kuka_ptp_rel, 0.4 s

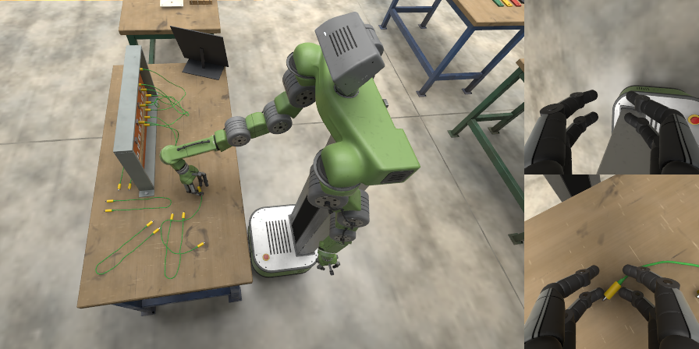R joints -4 23 34 20 59 -125 -13, 489 -103 864, -42 22 -88, 49 87 -1, 33, tips 18 -25 146, 18 24 146, -18 18 144, -18 -20 145. L joints -17 -44 24 22 0 -22 -153, -146 274 571, -27 11 -96, 96 1 -27, 40, tips 18 28 147, 18 -28 147, -18 -28 147, -18 28 147. Torso joints 823. Base. Camera 378 536 2112, -14 -48 -87, -99 13 8

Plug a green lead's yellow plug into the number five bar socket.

R: PTP_REL {A1 0.04, A2 -0.39, A3 1.15, A4 -0.24, A5 0.51, A6 -0.82, A7 0.60}
R: GRIP(34.2)
R: SET_middle({middle_x 0.0, middle_y 1.3, middle_z 0.2})
L: PTP_REL {A1 0.01, A2 0.05, A3 -0.04, A4 -0.02, A5 -0.03, A6 0.02, A7 0.01}
L: GRIP(40.3)
